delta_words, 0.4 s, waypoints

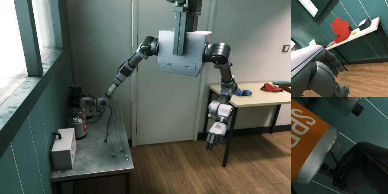R -530 689 1526, -87 2 50, -50 -11 -86, 10, tips 13 34 124, 22 60 126, 5 57 125, -12 43 56, -28 40 50. L 369 677 958, -15 95 -28, 55 32 77, 34, tips 15 -23 124, 23 -72 125, 5 -72 125, -11 -40 66, -27 -38 60. Base. Camera 878, 1 38 92, 100 -3 0

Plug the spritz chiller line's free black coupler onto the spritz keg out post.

R right 7 down 16 away 4 tipright 1 close 10t508543476i498475488m500479488r500500500l500499501 L right 1 up 1 open 1t500500500i500500500m500500500r500500500l500500500 B500500500
